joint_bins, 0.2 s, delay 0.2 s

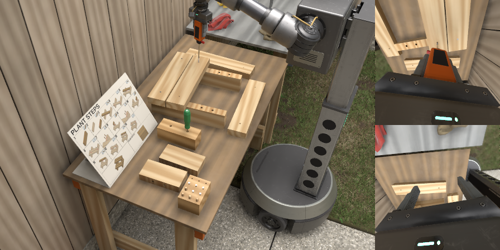R joints 120 42 -119 128 -71 13 69, 424 -289 314, 0 0 -100, -98 -22 0, 95. L joints 110 2 -119 74 -68 26 59, 593 72 303, 1 0 -100, 98 -22 1, 42. Torso joints 803. Base. Camera -189 1594 1338, 35 -62 -70, -87 -49 0

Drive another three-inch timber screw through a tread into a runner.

128 128 128 128 128 128 128 219 128 128 128 128 128 128 128 60 128 128 128 128
